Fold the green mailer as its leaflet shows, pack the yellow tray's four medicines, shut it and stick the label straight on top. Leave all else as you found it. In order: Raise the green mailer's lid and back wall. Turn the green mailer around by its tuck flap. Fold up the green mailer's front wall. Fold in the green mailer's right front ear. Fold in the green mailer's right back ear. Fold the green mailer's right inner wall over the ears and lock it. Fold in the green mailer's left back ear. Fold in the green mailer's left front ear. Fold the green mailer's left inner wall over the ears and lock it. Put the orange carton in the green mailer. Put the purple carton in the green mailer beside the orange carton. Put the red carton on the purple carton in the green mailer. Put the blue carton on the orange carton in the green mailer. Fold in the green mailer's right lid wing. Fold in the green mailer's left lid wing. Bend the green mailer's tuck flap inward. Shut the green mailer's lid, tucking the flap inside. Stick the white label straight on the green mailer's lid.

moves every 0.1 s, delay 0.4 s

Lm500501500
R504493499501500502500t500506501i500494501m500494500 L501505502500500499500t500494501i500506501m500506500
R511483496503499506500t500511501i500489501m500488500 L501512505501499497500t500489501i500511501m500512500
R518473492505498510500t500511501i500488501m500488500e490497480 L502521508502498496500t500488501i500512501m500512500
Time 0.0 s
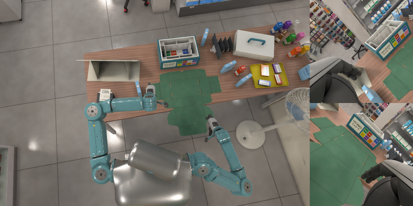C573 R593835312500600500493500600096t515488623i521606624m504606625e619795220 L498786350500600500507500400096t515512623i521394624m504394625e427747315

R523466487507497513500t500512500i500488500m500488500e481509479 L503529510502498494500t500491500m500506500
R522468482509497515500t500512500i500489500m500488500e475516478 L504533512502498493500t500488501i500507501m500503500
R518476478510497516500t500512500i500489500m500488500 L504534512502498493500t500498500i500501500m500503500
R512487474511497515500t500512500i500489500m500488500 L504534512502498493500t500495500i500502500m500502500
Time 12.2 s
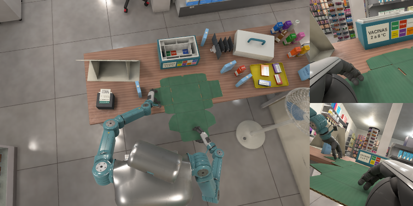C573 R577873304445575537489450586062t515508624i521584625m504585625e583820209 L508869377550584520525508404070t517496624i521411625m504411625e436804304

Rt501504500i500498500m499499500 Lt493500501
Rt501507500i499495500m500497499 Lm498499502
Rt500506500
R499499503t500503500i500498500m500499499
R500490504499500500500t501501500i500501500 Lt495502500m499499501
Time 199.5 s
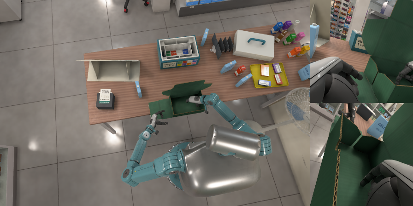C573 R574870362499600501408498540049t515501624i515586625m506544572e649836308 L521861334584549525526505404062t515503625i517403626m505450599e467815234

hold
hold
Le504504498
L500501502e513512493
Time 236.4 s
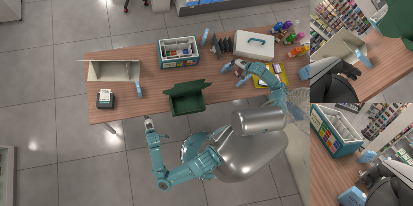C573 R642818410500600500459500591086t515496624i521594627m504598625e709812369 L495824310498600508532508406096t515512623i521394624m504394625e519819227

Ri500504498
Ri501504498
Ri501504498
Ri500504498
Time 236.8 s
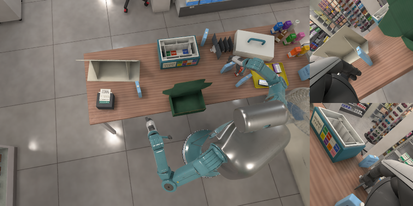C573 R640818414500600500455500589085t515496624i521594627m504598625e709812376 L497824308498600508536508407096t515512623i521394624m504394625e524819226

Ri500505498
Ri500505498
Ri500505498
Ri500504498
R500500500499502500500i500504498e501496502
R499501500498506500500i501504498e503490506
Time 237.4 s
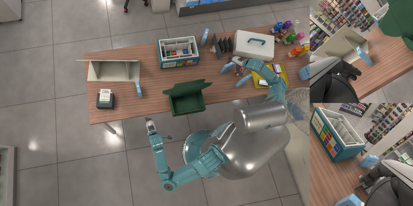C573 R640818414500600500455500589086t515496624i521594627m504598625e709812376 L497824308498600508536508407096t515512623i521394624m504394625e524819226

R499502501497511499500i501504498e501486510
R499502502497515499500i500504498e497486513
R501502503496518499500i500504498e495487513
R504502504496518498500i500504498e495488512
R507500505497518498500i500505498e496488510
R509500506497518498500i500505498e498488508
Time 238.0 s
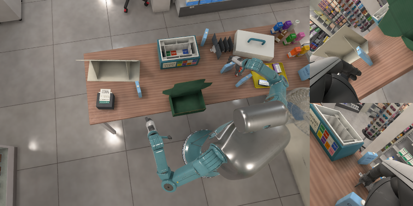C573 R640819413500600498463502593085t515496624i521594628m504598625e709808378 L497824308498600508536508407096t515512623i521394624m504394625e524819226

R511500507497518498500i500505498e499488507
R513500508497518498500i500504498e502484507
R516500509498517498500i501504498e507479506
R518499510499518497500i501504498e510475505
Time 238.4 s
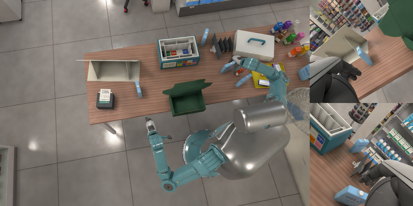C573 R641819415501600492489508599085t515496624i521594628m504598625e707803383 L497824308498600508536508407096t515512623i521394624m504394625e524819226

R520500510499518497500i500504498e510476503
R522500510499518498500i500504498e510478501
R524501510499518498500i500504498e511480499
R526501511500518497500i500504498e510482498
